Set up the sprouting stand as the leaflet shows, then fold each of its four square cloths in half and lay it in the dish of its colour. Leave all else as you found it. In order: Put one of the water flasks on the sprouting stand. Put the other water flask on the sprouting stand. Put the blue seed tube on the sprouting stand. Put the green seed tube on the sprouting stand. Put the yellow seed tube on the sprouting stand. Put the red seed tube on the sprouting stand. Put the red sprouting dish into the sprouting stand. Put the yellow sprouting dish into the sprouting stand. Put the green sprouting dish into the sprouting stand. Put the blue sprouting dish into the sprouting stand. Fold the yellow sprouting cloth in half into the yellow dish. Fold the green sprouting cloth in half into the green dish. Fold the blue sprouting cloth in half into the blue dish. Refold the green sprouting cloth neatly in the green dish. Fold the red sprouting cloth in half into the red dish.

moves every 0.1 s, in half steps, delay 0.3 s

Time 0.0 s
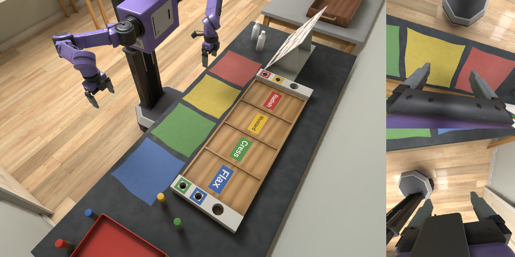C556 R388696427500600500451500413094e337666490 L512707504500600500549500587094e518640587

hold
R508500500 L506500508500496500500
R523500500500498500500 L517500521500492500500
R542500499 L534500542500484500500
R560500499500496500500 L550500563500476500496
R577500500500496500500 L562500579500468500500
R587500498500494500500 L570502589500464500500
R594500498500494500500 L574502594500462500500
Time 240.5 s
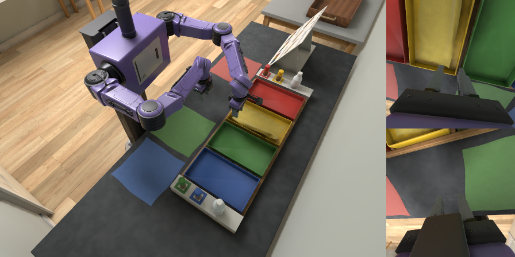C556 R502721453508599510444513418036e456660375 L542721426507599510444513418035e527665502

hold
hold
hold
hold
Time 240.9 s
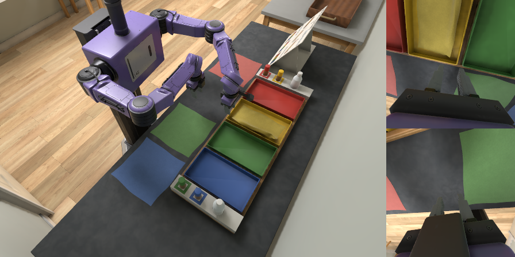C556 R496721457508599510444513418036e447660380 L536721430507599510444513418035e518665507

R489500493500494500500e495510495 L495500503500494500500
R482504483500486500500e488514484 L495504503500486500503
R471508469498476499500e475514469 L490510506498474501500
R461510461498468501500e470514463 L485508509498468501500
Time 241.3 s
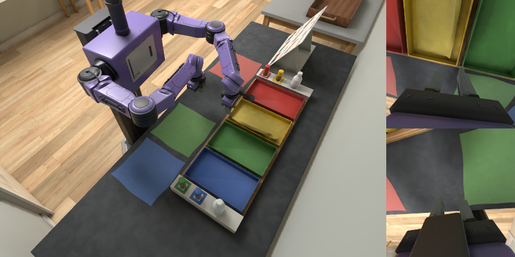C556 R496721457507599511444513418036e447660380 L536721429507599510444513418035e518665506

R450512454498462501500e460516454 L478512513498462501500
R447514449495458503503e460520456 L474512514498458501500
R448514445495456503500 L471516515496456501500
R451514442495454503500 L469514515496454501503
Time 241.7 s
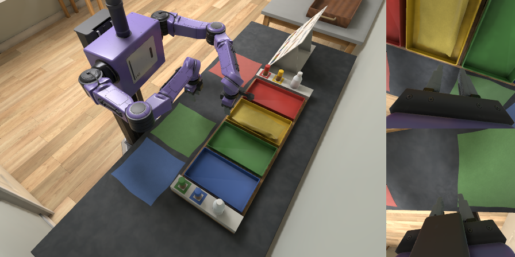C556 R491723452506599511456512411036e444662376 L534723430505599510456512411038e518667507

R451516442496454501500 L469516517496454501500
R453516442496454501500e445520457 L465514515496454501500
R456516441496454501500e448524463 L462514517496454501500
R460514442496456501503e447522465 L460514516496456501500
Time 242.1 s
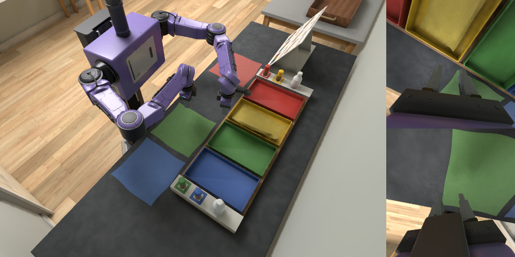C556 R483725443502600510479510403039e437665369 L530725433503600509479509403041e519671511

R462514440496456501500e445518467 L459516516498456501500
R464514441494456500500e448518472 L457516515498456501500
R466514441494454500500 L452516516496454499500
R470516442494454500500 L450514516496454499503
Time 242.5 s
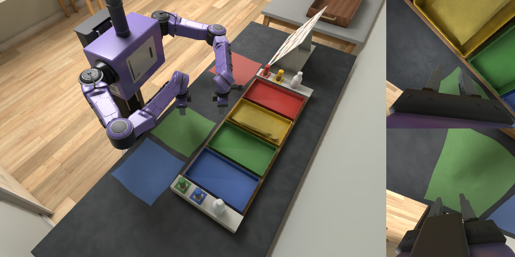C556 R476727433500600508504508400042e428669362 L524727435500600507504507400041e520675515

R472516443496454501500 L448514515496454499500
R474514443496456499503 L447514513496456499500
R475514446496456499500 L445516512496456499500
R477514446496456499500e446516484 L441516511496456499500
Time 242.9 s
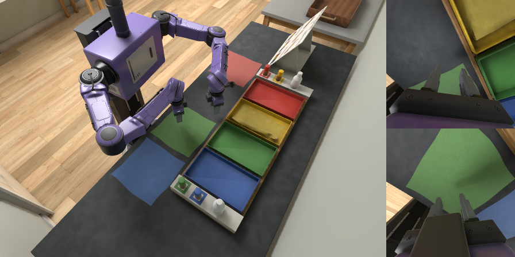C556 R471730424499600505529505405042e419671357 L516730438499600504529504405044e520680519

R481516447494454498500 L439516511496454499500
R480516449496454499500 L435516510498454499503
R482522450497454497500 L434520507498454499500
R484526450497456497500 L432526505499456498500
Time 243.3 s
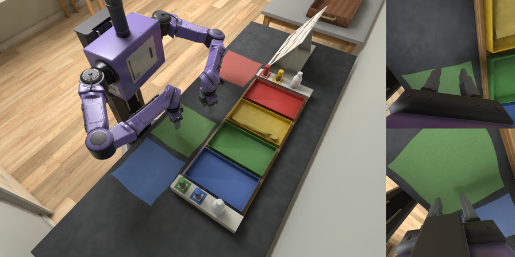C556 R467732415499600503552503415045e410673354 L507732440499600502552502415044e519685521

R485534457499462498500 L437534502499462498500
R487538463498468499500 L446538500498468499500
R490536475498478499500 L461536500500476500500
R494530484498484499500 L473530499499484502500
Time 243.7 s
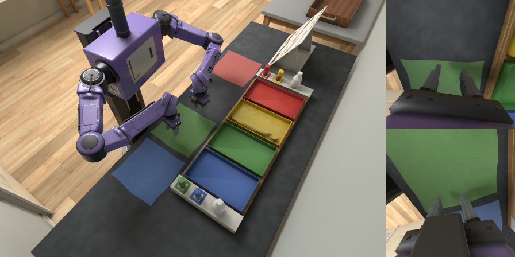C556 R464736407500600501572501431045e402676352 L497736441500600500572500431047e517691522

R496524491e487516501 L484524500
R497522495500496500500 L492522500
R499522498 L498522501
R500520500 L500522500
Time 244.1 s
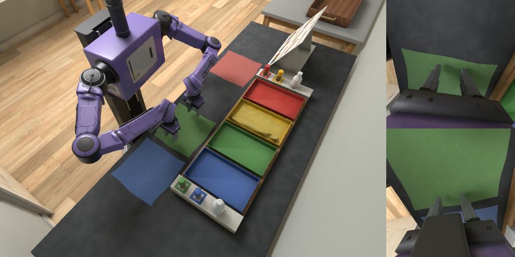C556 R462741403500600500581500441045e397678352 L490741441500600500581500441047e515697521

R500518500 L502518501
R500514500 L500514500
hold
R499504502 L500504500
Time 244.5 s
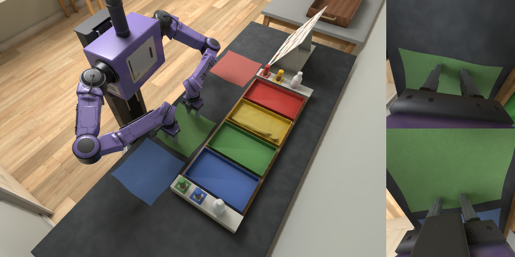C556 R462745402500600500581500442045e396680352 L490745441500600500581500442047e514699521

hold
hold
hold
hold
R500502500 L500502500
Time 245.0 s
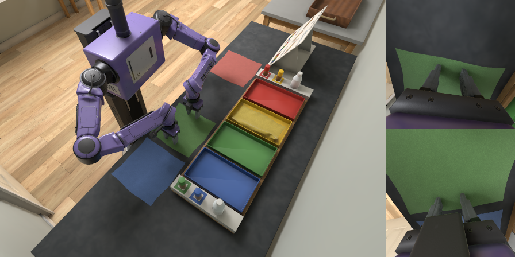C556 R462746402500600500581500442045e396680352 L490746441500600500581500442047e513700521

L500506500
R500504500 L500508500
L499508502
L499506502
R500502500 L499506502500500500497
R500504500 L500508500500500500496
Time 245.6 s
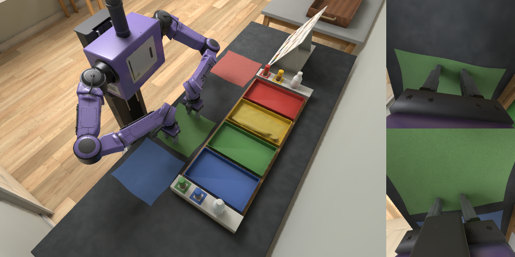C556 R462747402500600500581500442045e396681352 L490747441500600500581500442047e513700521

hold
L500506500
R500504500
hold
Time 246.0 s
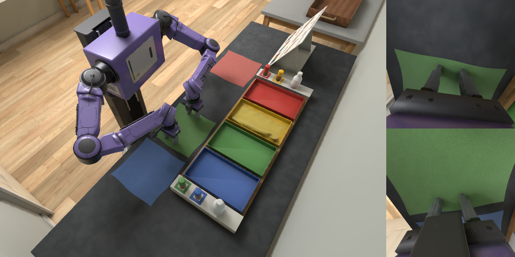C556 R462747402500600500581500442045e396681352 L490747441500600500581500442044e513700521

R500504500500500500494 L500506500500500500497
hold
L502504501
hold
R502504499500500500495 L502504501500500500494
hold
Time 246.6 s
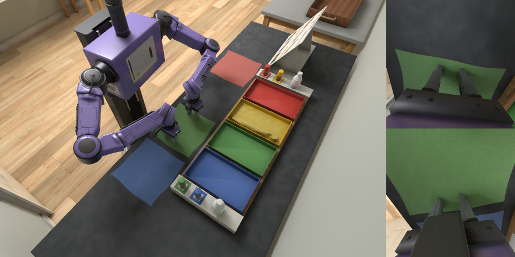C556 R462747402500600500581500442040e396681352 L490747441500600500581500442041e513700521

R501504498500500500494 L502506499500500500494
hold
R501504498500500500495 L500506500500500500495
hold
